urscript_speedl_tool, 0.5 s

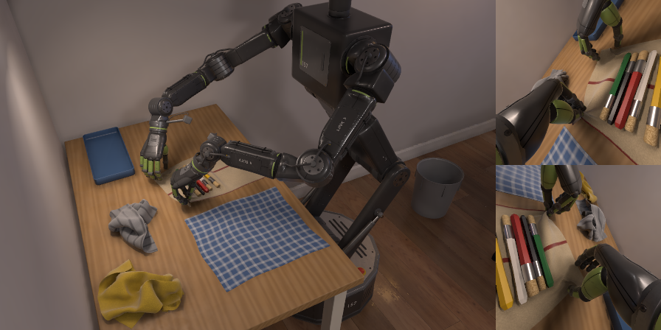R -330 864 1117, 0 100 1, -25 1 -97, 44, tips 15 17 125, 21 76 126, 4 76 125, -13 77 122, -27 79 109. L -225 859 978, -1 100 1, 100 1 -6, 0, tips 11 -42 125, 22 -47 125, 1 -50 126, -12 -47 122, -28 -49 109. Base. Camera 1672, -2 60 80, 100 4 0

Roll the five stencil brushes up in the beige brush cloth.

speedl(in_tool([-0.001, 0.000, 0.016, 0.00, 0.00, 0.00]), a=5) # right
rq_move(138) # right
set_thumb([0.000, 0.000, 0.000]) # right
set_index([0.000, 0.000, 0.000]) # right
set_middle([0.000, 0.000, 0.000]) # right
set_ring([0.000, 0.000, 0.000]) # right
set_little([0.000, 0.000, 0.000]) # right
speedl(in_tool([0.000, 0.000, 0.000, 0.00, 0.00, 0.00]), a=5) # left
rq_move(255) # left
set_thumb([0.000, 0.000, 0.000]) # left
set_index([0.000, 0.000, 0.000]) # left
set_middle([0.000, 0.000, 0.000]) # left
set_ring([0.000, 0.000, 0.000]) # left
set_little([0.000, 0.000, 0.000]) # left
set_base([0.000, 0.000, 0.000])
